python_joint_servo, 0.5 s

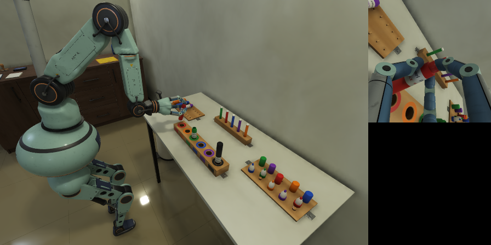R joints 27 37 136 -26 -78 63, 496 -152 141, 97 -1 -26, 12 -87 48, 20, tips 0 -19 146, 12 7 145, -17 10 146. Torso joints 252. Base. Camera 103 -866 609, 40 71 -58, 87 -50 -2
arm.servo_j([0.464, 0.648, 2.379, -0.459, -1.365, 1.103])
arm.gripper.move(0.020)
arm.move_thumb(0.000, -0.019, 0.146)
arm.move_index(0.012, 0.007, 0.145)
arm.move_middle(-0.017, 0.010, 0.146)
torso.move(0.252)
base.move(0.000, 0.000, 0.000)

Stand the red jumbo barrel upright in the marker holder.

arm.servo_j([0.567, 0.885, 2.339, -0.568, -1.826, 1.003])
arm.gripper.move(0.005)
arm.move_thumb(0.000, -0.007, 0.141)
arm.move_index(0.006, 0.004, 0.141)
arm.move_middle(-0.005, -0.002, 0.139)
